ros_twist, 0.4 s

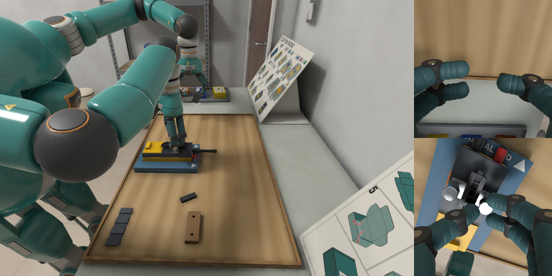R 437 1 91, 0 0 -100, 47 -88 0, 6, tips 0 -12 144, 12 12 145, -12 10 145. L 461 258 116, 0 0 -100, -100 0 0, 25, tips 0 21 129, 12 -20 131, -12 -20 130. Base. Camera 553 -517 430, -4 84 -54, 100 4 -2

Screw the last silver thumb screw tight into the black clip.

right_twist: {linear: {x: -0.002, y: -0.003, z: -0.002}, angular: {x: 0.00, y: 0.00, z: 1.16}}
right_gripper: {position: 0.015}
right_thumb: {thumb_x: 0.000, thumb_y: -0.006, thumb_z: 0.003}
right_index: {index_x: 0.000, index_y: 0.006, index_z: 0.002}
right_middle: {middle_x: 0.000, middle_y: 0.010, middle_z: 0.002}
left_twist: {linear: {x: 0.000, y: 0.000, z: 0.000}, angular: {x: 0.00, y: 0.00, z: 0.00}}
left_gripper: {position: 0.025}
left_thumb: {thumb_x: 0.000, thumb_y: 0.000, thumb_z: 0.000}
left_index: {index_x: 0.000, index_y: 0.000, index_z: 0.000}
left_middle: {middle_x: 0.000, middle_y: 0.000, middle_z: 0.000}
cmd_vel: {linear: {x: 0.000, y: 0.000}, angular: {z: 0.000}}
